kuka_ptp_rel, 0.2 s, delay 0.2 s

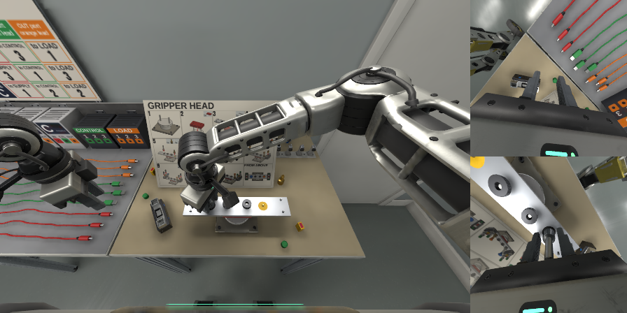R joints 89 0 -107 101 -95 74 -141, 312 71 942, 0 0 -100, -88 47 0, 33. L joints 89 90 -100 130 -97 82 163, 301 350 990, 0 0 -100, 84 54 0, 34. Torso joints 490. Base. Head 0 49. Camera 118 0 1360, 66 0 -75, 0 -100 0

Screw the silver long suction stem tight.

R: PTP_REL {A1 -0.02, A2 0.02, A3 0.01, A4 0.01, A5 0.00, A6 0.00, A7 -0.09}
R: GRIP(0.1)
